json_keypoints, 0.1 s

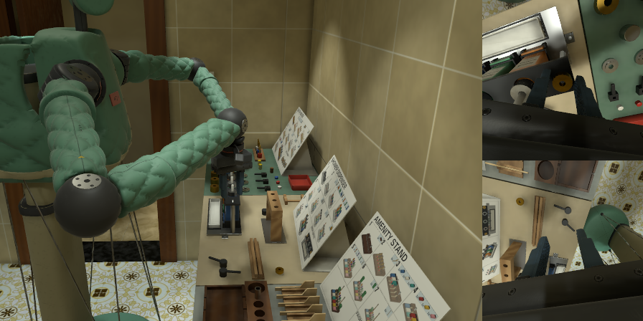R 541 -322 312, 0 0 -100, -90 -43 0, 41. L 550 249 152, -1 0 -100, 50 87 0, 35. Base. Camera 516 -1446 835, 4 93 -35, 100 -4 1
{"right": {"points": [541.0, -321.8, 431.7, 568.8, -308.9, 311.8, 513.8, -334.9, 311.6]}, "left": {"points": [550.6, 248.8, 272.2, 563.6, 272.8, 152.1, 535.9, 225.0, 152.2]}, "base": [0.0, 0.0, 0.000]}

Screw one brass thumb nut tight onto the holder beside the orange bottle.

{"right": {"points": [541.0, -322.1, 431.5, 568.9, -309.1, 311.5, 513.9, -335.2, 311.4]}, "left": {"points": [549.6, 248.6, 272.1, 550.5, 276.1, 152.0, 549.0, 220.9, 152.1]}}
